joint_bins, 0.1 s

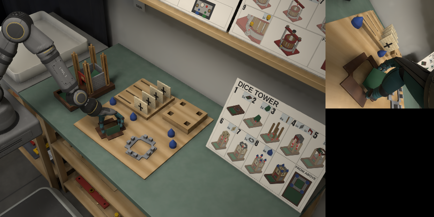R joints 12 32 -28 128 -38 -23 20, 393 -253 34, -6 -23 -97, 97 -25 0, 61, tips 13 1 105, 20 75 106, 6 76 106. Torso joints 579. Base. Camera -201 -1159 1119, 51 53 -68, 71 -70 0

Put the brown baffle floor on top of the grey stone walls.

128 129 128 128 128 128 128 175 128 129 128 128 127 128 128 127 128 128 128 128 128
